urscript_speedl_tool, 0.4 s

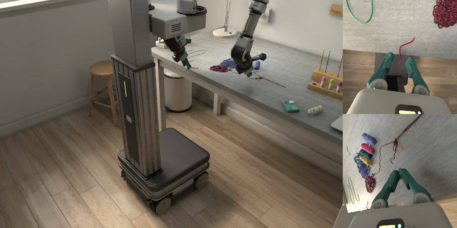R 354 639 1338, 38 75 54, 38 40 -83, 0. L 64 678 1545, 40 88 25, 52 0 -85, 27. Camera 1456, -1 54 84, 100 3 0

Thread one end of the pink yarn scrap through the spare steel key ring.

speedl(in_tool([0.016, 0.034, 0.018, -0.33, -0.15, -0.56]), a=5) # right
rq_move(254) # right
speedl(in_tool([0.000, 0.000, 0.000, 0.00, 0.00, 0.00]), a=5) # left
rq_move(159) # left
